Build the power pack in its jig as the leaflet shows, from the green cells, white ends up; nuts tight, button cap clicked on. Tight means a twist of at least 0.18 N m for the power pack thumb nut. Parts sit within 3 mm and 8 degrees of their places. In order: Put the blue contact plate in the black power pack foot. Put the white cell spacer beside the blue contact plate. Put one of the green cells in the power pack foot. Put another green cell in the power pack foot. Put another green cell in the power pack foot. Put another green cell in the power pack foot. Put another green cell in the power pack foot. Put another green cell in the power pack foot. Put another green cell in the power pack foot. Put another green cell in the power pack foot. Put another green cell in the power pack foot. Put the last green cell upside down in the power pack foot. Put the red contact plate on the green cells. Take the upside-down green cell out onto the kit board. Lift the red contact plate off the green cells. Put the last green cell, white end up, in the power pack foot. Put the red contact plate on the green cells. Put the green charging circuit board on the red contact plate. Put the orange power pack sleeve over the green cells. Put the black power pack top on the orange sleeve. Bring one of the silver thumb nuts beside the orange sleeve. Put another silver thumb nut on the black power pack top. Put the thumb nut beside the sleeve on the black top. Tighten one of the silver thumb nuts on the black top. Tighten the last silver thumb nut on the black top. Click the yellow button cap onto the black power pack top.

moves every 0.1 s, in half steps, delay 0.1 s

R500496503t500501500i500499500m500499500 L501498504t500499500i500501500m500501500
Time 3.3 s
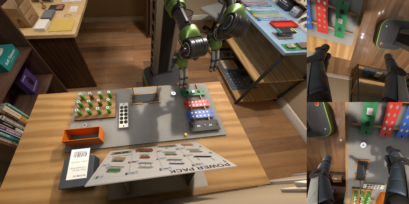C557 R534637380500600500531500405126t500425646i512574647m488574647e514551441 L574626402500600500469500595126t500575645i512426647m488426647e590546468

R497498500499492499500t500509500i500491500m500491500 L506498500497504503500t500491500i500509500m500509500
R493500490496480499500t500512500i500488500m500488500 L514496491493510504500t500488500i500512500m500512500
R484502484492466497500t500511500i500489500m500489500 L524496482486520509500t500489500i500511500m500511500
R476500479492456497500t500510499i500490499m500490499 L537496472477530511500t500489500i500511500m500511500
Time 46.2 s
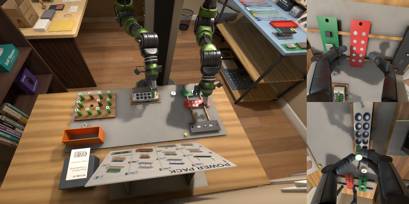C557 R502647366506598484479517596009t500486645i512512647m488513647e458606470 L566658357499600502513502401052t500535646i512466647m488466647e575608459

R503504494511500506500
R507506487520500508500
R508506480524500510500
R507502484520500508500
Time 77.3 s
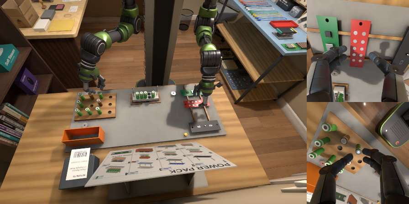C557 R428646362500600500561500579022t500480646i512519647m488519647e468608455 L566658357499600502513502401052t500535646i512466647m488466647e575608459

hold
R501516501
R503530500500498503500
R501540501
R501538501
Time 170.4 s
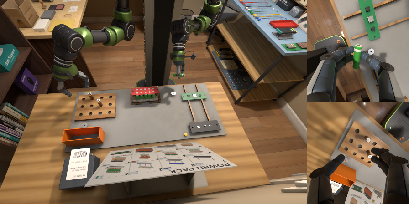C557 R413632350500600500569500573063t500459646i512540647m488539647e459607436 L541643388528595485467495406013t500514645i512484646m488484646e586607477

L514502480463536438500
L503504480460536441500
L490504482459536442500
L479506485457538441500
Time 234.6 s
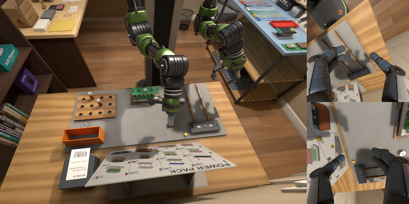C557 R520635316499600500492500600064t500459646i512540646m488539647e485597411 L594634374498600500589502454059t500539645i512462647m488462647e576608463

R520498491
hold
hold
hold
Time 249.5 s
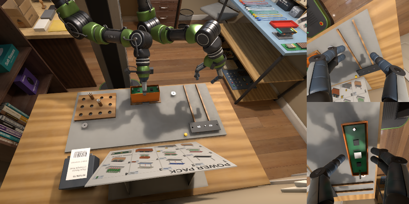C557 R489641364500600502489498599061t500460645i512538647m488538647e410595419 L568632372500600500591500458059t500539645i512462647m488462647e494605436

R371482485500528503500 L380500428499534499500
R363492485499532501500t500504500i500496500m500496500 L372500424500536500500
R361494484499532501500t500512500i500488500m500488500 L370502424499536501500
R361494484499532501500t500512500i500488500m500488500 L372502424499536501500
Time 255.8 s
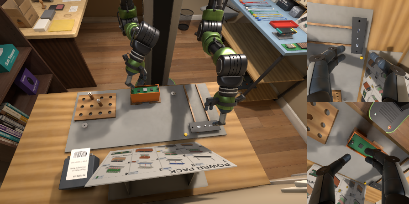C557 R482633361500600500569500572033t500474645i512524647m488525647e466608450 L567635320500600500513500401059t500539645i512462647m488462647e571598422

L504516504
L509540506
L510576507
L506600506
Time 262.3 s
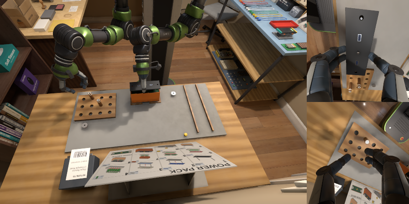C557 R412633352500600500569500572033t500474645i512524647m488525647e458607438 L489639365500600500512500401050t500534645i512466647m488466646e548601441

hold
hold
hold
L503498503
hold
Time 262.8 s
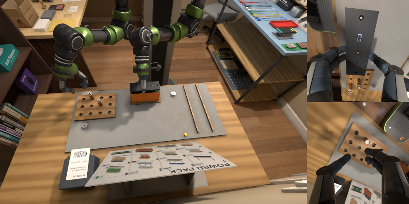C557 R412633352500600500569500572033t500474645i512524647m488525647e458607438 L489640364500600500512500401050t500534645i512466647m488466646e548601441

L503500503
L503504503
L503506503
L503508503
L503510503
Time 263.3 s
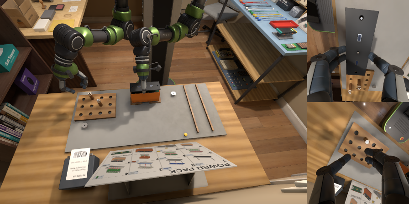C557 R412633352500600500569500572033t500474645i512524647m488525647e458607438 L489641365500600500513500401050t500534645i512466647m488466646e548601441

L503512503
L501516501
L501520501
L501518501
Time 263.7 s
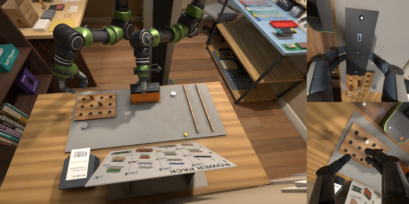C557 R412633352500600500569500572033t500474645i512524647m488525647e458607438 L489644365500600500512500401050t500534645i512466647m488466646e549601442

hold
L501504501
hold
hold
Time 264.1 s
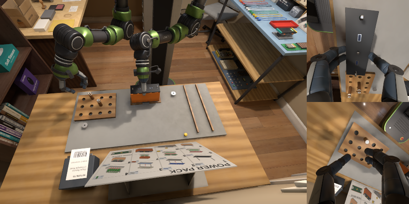C557 R412633352500600500569500572033t500474645i512524647m488525647e458607438 L489646364500600500513500401050t500533645i512466647m488466646e549602442

hold
R504500479500514500500 L503500503t500490499i500509499m500509499
R507502453500530500500 L503496503t500497500i500503500m500503500
R511508415500552500500 L503480503t500501500i500499500m500499500
R514516387500568500500 L507462501t500502500i500498500m500498500
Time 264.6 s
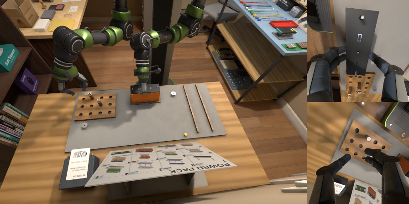C557 R413633348500600500576500565033t500474645i512524647m488525647e458607436 L489646365500600500513500401052t500534645i512466647m488466647e549602442

R515532371500578500500 L534448503t500503500i500497500m500497500
R514550373499578501500 L569446507500498500500t500503500i500496500m500496500
R512578397499564501500 L605460511500496500500t500503500i500497500m500497500
R511598426499546501500 L624474514500494500500t500503500
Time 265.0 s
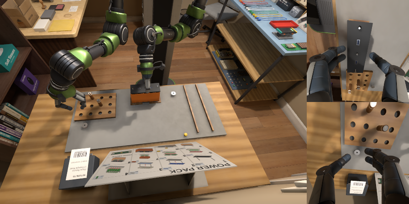C557 R415640327501600501596499529033t500474645i512524647m488525647e454601417 L496638365500600500513500401058t500538645i512462647m488462647e551602443

R507598459499528501500 L637486515500492500500
R506584483 L640490515500492500500t500496500i500504500m500504500
R501554496 L641492514500492500500t500488500i500512500m500512500
R501528501 L641494514t500488500i500512500m500512500
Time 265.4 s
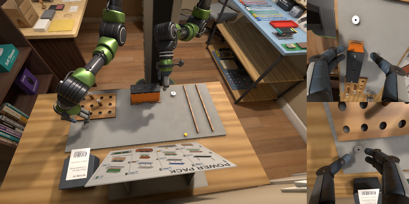C557 R416655320500600501599500513033t500474645i512524647m488525647e454595406 L517636367499600500517500401057t500538645i512463647m488463647e562606450

R501510501 L641494514500494500500t500499500i500501500m500501500
L641494514500494497500t500495499i500504499m500504499
L641494514500492497500t500496500i500504500m500504500
L639494514499492499500t500496499i500504499m500504499
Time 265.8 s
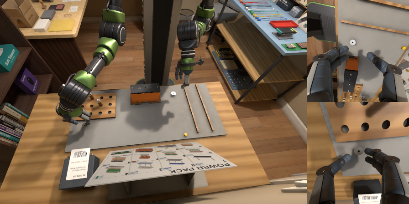C557 R416657320500600500599500512033t500474645i512524647m488525647e454595406 L538635369499600500520500402044t500531645i512470647m488470647e571608459

L639494514500492500500t500492498i500507499m500507499
R500498503 L634494512500494500500t500499500i500501500m500501500
L613494511499494499500t500495499i500504499m500504499
L588496508t500501501i500500501m500500501
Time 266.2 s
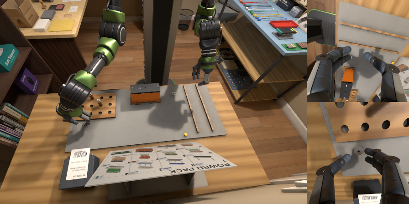C557 R416657320500600500599500512033t500474645i512524647m488525647e454595406 L560634370498600500524500403030t500523644i512476646m488476646e575608467

L552496507t500502501i500499501m500499501
L527498504
hold
hold
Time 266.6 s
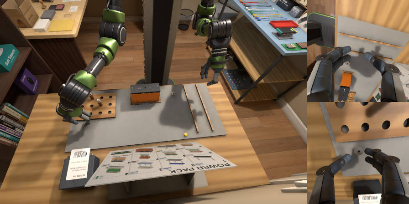C557 R416658320500600500599500513033t500474645i512524647m488525647e454595406 L571633371499600499526500403032t500525645i512476647m488476647e575608469

hold
R503518503
R504536501
R504548501
R503544500
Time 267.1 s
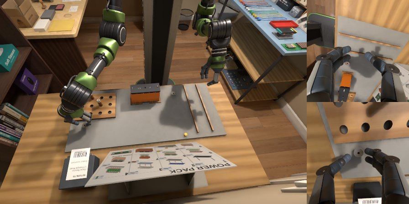C557 R416661320500600500599500513033t500474645i512524647m488525647e454595406 L572633371499600499526499403032t500525645i512475647m488476647e575608469

R501530501
R501514501499500501500
hold
Rt500504500i500496500m500495500
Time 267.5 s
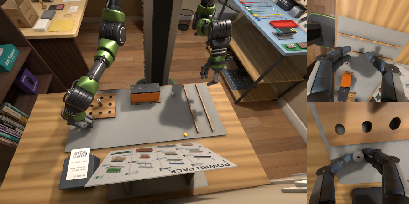C557 R416666319500600500599500512033t500474645i512524647m488525647e453594405 L572633371499600499526499403032t500525645i512475647m488476647e575608469

R500498503t500505500i500495500m500494500
Rt500505500i500495500
Rt500505500i500495500m500494500
Rt500502500i500498500m500499500
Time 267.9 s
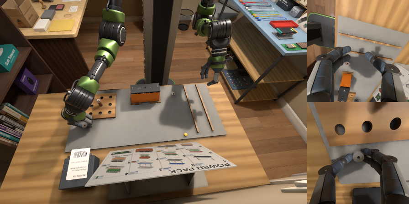C557 R416666320500600500599500513023t500479645i512519647m488519647e454595405 L572633371499600499526499403032t500525645i512475647m488476647e575608469

Rt500503499i500498499m500497499
Rt500504498i500497499m500496498
hold
R501494501t500504499i500497499m500495499
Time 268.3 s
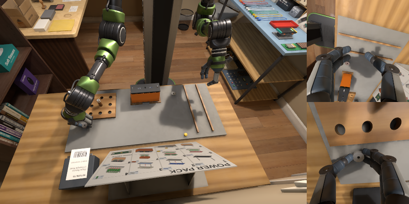C557 R416666320500600500599500513020t500481645i512518646m488518647e454595405 L572633371499600499526499403032t500525645i512475647m488476647e575608469

R501478501t500504499i500497499m500495499
R501456501
R501422501t500505498i500496499
R503392503
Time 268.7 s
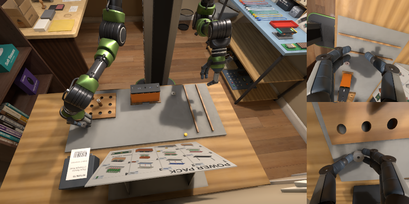C557 R416664319500600500599500512019t500481645i512517646m488518647e454595405 L572633371499600499526499403032t500525645i512475647m488476647e575608469

R513374510500498500500
R527372521501496499500t500505499m500494498
R552390541501490499500t500506499i500495499m500493498
R577414556503486500500t500507498i500495498
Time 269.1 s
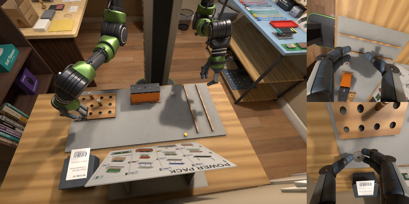C557 R418643321500600499599500514019t500481645i512517646m488518647e455596407 L572633371499600499526500403032t500525645i512475647m488476647e575608469

R598448572501484501500
R608472579501482501500t500508497i500495498m500493497
R612490583500482500500
R613498584501480499500
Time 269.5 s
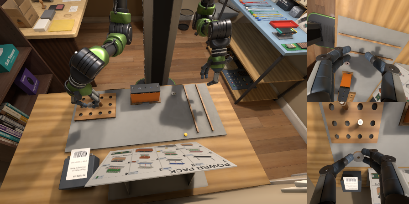C557 R433634332499600499597501523018t500482645i512517646m488517646e460601417 L572633371499600499526500403032t500525645i512475647m488476647e575608469

R613500584501480499500
R613502584501480499500
R613500584501480499500
R613502584501482499500
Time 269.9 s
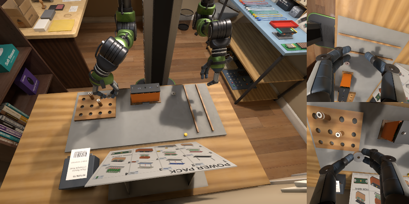C557 R452634346499600499594501533018t500482645i512517646m488517646e465606432 L572633371499600499526500403032t500525645i512475647m488476647e575608469

R611500584501482499500
R605502579501482499500
R582510562501486499500
R555518544501490499500
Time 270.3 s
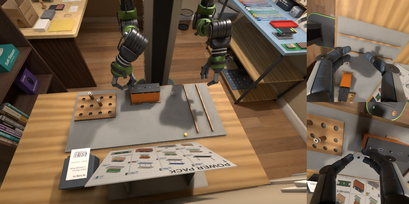C557 R470634359499600499590501543018t500482645i512517646m488517646e467608444 L572633371499600499526499403032t500525645i512475647m488476647e575608469

R530520524
Rt500506498i500495499m500493498
R504506504t500504499i500496499m500494499
R501504501
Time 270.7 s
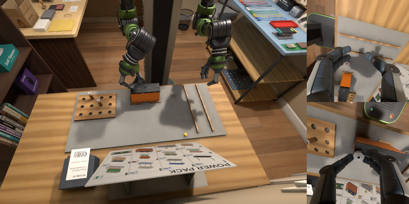C557 R475637363500600500589500546018t500482645i512517646m488517646e466608449 L572633371499600499526500403032t500525645i512475647m488476647e575608469

L500498503
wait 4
R499498501
R497498503
hold
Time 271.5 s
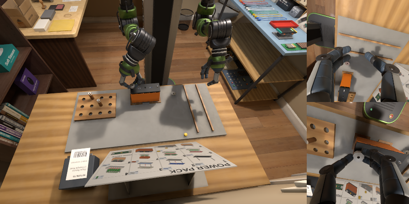C557 R475637363500600500589500546018t500481645i512517646m488517647e466608449 L572633371499600499526499403032t500525645i512475647m488476647e575608469

hold
R499500501
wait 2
R500500500
R501502499
R501504499
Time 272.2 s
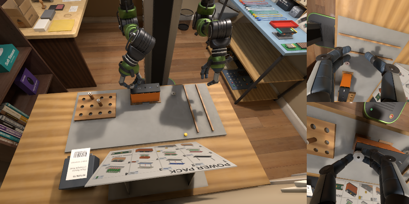C557 R475638363500600500589500546018t500481645i512517646m488517647e466608449 L572633371499600499526499403032t500525645i512475647m488476647e575608469

hold
R501502501
hold
hold
R500500503
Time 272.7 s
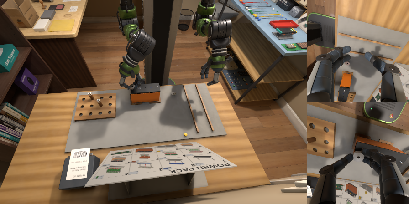C557 R475638362500600500589500546018t500481645i512517646m488517647e466608449 L572633371499600499526499403032t500525645i512475647m488476647e575608469

hold
R501502501
R501504501
R501506501
R500508503
R500512503
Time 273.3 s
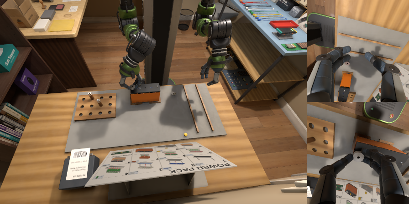C557 R475639362500600500589500546018t500481645i512517646m488517647e466608449 L572633371499600499526499403032t500525645i512475647m488476647e575608469

R500516503t500506498
Rt500507498m500493497
Rt500508498i500496499m500492497
hold
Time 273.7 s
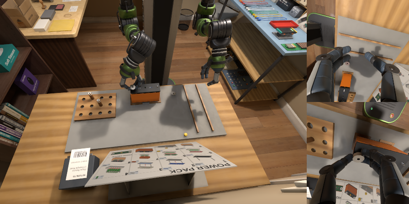C557 R475640362500600500589500546018t500481645i512516646m488517647e466608449 L572633371499600499526499403032t500525645i512475647m488476647e575608469

Rt500505499i500498500m500495499
Rt500506498i500497499m500494498
Rt500505498i500498499m500495498
Rt500503499i500499500m500497499 L490500501
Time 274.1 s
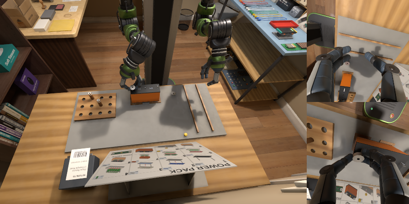C557 R475641362500600500589500546018t500481645i512516646m488517647e466608450 L572633371499600499526499403032t500525645i512475647m488476647e575608469

Rt500500501i500500501m500499500 L472502503
R496492501t500499500i500502500m500501500 L443504506500498500500
R492474500500498500500t500497500i500503500m500503500 L412508506
R465464496500494500500t500496500i500504500m500504500 L388512507500496500500
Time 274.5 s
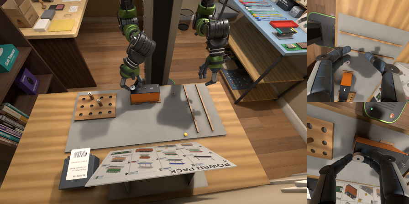C557 R475641362500600500589500546020t500480646i512517647m488518647e466608450 L568634372499600499526500403032t500525645i512475647m488476647e575608469

R428466490500488500500t500497500i500503500 L374514508
R392476483500484500500i500502500m500503500 L373528509501496501500
R373486481500482500500i500502500 L380544507
R364488478499480501500 L400570507
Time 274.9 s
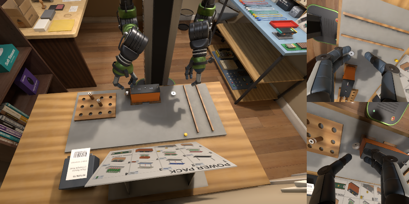C557 R466636361500600500586500550027t500477646i512521646m488521647e466608449 L549636372500600499528499404032t500525645i512475647m488476647e574608466

R363490479499480501500t500499500 L426594506
R363488479499478501500i500501500 L453600504
R363488479499478501500 L476588504
R364488478499478501500 L490562504
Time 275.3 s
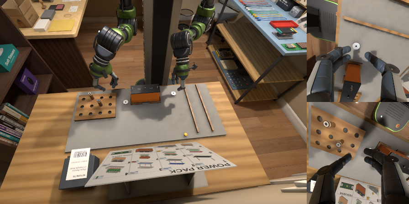C557 R444635357501600501580499560029t500476646i512522647m488523647e464608448 L535650373499600500529500404033t500525645i512475647m488475647e573608464

R363488479500480503500 L497534503
R377490482500482503500 L501516501
R400490485499486501500
R433494490499490501500
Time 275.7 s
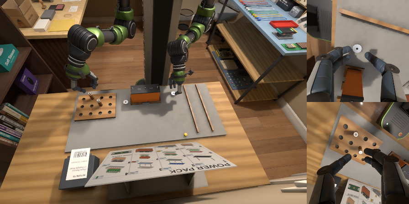C557 R421633353500600501572499569030t500476646i512523647m488523647e461608441 L534658373499600500529500404033t500525645i512475647m488475647e573608464

R465494496
hold
hold
hold
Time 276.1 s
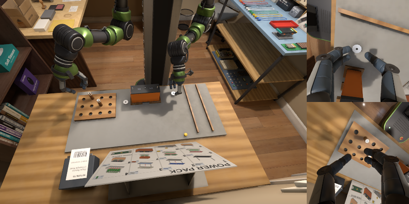C557 R413632351500600501569499572030t500476646i512523647m488523647e458607437 L534658373499600500529500404033t500525645i512475647m488475647e573608464

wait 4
R503498503
hold
hold
L500516503499498499500
L500534506500496497500
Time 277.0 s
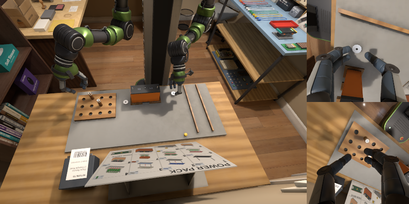C557 R413632351500600501569500572030t500476646i512523647m488523647e458607437 L534658373499600500529500404033t500525645i512475647m488475647e573608464

L500546506
L501544504
L501530501
hold
